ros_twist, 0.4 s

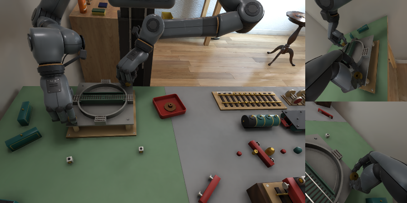R 533 -270 77, -1 0 -100, 99 16 -1, 10, tips 17 28 124, 25 66 125, 6 44 75, -13 40 67. L 375 -85 79, 1 0 -100, -59 81 -1, 8, tips 16 -28 123, 25 -62 125, 6 -45 63, -14 -42 57. Base. Camera 903 -113 510, -68 18 -71, 17 98 9

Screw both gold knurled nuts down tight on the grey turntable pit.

right_twist: {linear: {x: -0.002, y: -0.001, z: -0.001}, angular: {x: 0.01, y: 0.00, z: -0.44}}
right_gripper: {position: 0.000}
right_thumb: {thumb_x: 0.003, thumb_y: 0.031, thumb_z: -0.010}
right_index: {index_x: -0.003, index_y: -0.035, index_z: -0.010}
right_middle: {middle_x: 0.000, middle_y: 0.000, middle_z: -0.008}
right_ring: {ring_x: 0.001, ring_y: 0.000, ring_z: -0.007}
left_twist: {linear: {x: 0.000, y: 0.000, z: 0.000}, angular: {x: 0.00, y: 0.00, z: 0.00}}
left_gripper: {position: 0.000}
left_thumb: {thumb_x: 0.000, thumb_y: 0.000, thumb_z: 0.000}
left_index: {index_x: 0.000, index_y: 0.000, index_z: 0.000}
left_middle: {middle_x: 0.000, middle_y: 0.000, middle_z: 0.000}
left_ring: {ring_x: 0.000, ring_y: 0.000, ring_z: 0.000}
cmd_vel: {linear: {x: 0.000, y: 0.000}, angular: {z: 0.000}}
